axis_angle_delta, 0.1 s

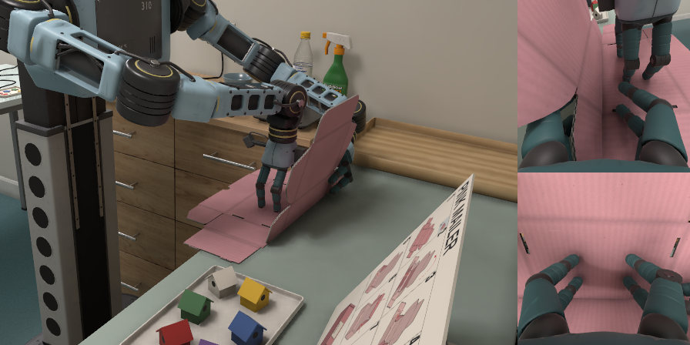R 450 74 817, 0 0 -100, -2 100 0, 62, tips 19 -41 131, 19 37 131, -19 37 131, -19 -40 131. L 510 167 834, 5 -87 -49, -99 3 -16, 42, tips 19 27 131, 19 -31 131, -19 -26 131, -19 26 130. Base. Camera 903 -867 1313, -44 81 -39, 87 49 5

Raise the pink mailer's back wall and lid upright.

right position: 0.0 0.0 0.4; rotation: 0.44 0.58 -0.68 0.1; gripper: 5.9; thumb: 0.0 0.2 0.0; index: 0.0 0.0 0.0; middle: 0.0 0.0 0.0; ring: 0.0 0.3 0.0
left position: 0.0 0.0 -0.9; rotation: 1.00 -0.02 -0.01 0.5; gripper: 2.6; thumb: 0.0 0.1 0.1; index: 0.0 1.3 -0.2; middle: 0.0 0.0 0.0; ring: 0.0 0.0 0.0
base: 0.0 0.0 0.0
